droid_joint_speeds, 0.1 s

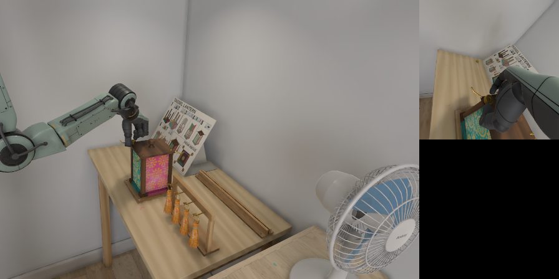R joints -29 1 110 20 -77 -30, 460 310 193, 3 4 -100, 49 87 5, 17, tips 22 31 129, 23 82 130, 8 52 89, -13 49 79. Torso joints 819. Base. Camera 340 -715 660, 37 84 -39, 93 -36 10

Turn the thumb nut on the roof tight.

[-0.01, -0.01, -0.02, 0.00, 0.03, 0.00, 0.85, 0.000, 0.000, 0.000, 0.000, 0.000, 0.000, 0.000, 0.000, 0.000, 0.000, 0.000, 0.000, 0.000, 0.000, 0.000, 0.00]
